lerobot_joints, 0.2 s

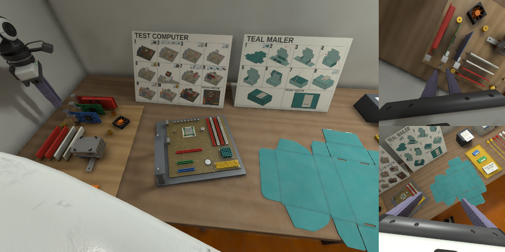R joints 120 56 -69 125 -72 107 -85, 369 -219 389, 42 3 -91, -34 -92 -19, 128. L joints 71 80 -71 52 88 -88 -62, 374 702 102, 0 -1 -100, -56 -83 1, 26. Torso joints 384. Base. Camera 141 31 529, 59 26 -77, 40 -92 0
{"right_j1.pos": 119.8, "right_j2.pos": 56.5, "right_j3.pos": -68.8, "right_j4.pos": 125.5, "right_j5.pos": -72.1, "right_j6.pos": 107.1, "right_j7.pos": -84.7, "right_grip.pos": 100, "left_j1.pos": 70.9, "left_j2.pos": 80.0, "left_j3.pos": -71.0, "left_j4.pos": 52.1, "left_j5.pos": 87.6, "left_j6.pos": -88.5, "left_j7.pos": -62.2, "left_grip.pos": 20, "t1.pos": 384.5, "forward.pos": 0.0, "left.pos": 0.0, "turn_left.pos": 0.0}

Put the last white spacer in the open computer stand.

{"right_j1.pos": 119.9, "right_j2.pos": 56.4, "right_j3.pos": -68.8, "right_j4.pos": 125.3, "right_j5.pos": -72.1, "right_j6.pos": 107.2, "right_j7.pos": -84.7, "right_grip.pos": 100, "left_j1.pos": 72.3, "left_j2.pos": 79.4, "left_j3.pos": -80.6, "left_j4.pos": 50.8, "left_j5.pos": 92.5, "left_j6.pos": -81.8, "left_j7.pos": -62.8, "left_grip.pos": 20, "t1.pos": 383.4, "forward.pos": -0.1, "left.pos": 0.0, "turn_left.pos": 0.0}
